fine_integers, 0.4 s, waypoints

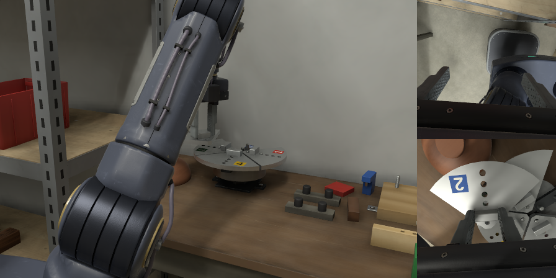R 541 -154 140, -1 0 -100, 78 -62 0, 36. L 230 267 251, 0 0 -100, 0 -100 0, 110. Base. Camera -397 -490 414, 91 31 -28, 33 -94 1
54129,-15446,13958,-28270,-13700,89,3552,22951,26695,25078,31413,0,-21,11000,0,0,0

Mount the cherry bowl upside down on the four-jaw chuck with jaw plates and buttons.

58737,-19787,14621,-31106,-4549,28,2555,22969,26703,25067,31416,0,-13,11000,-10,5,3
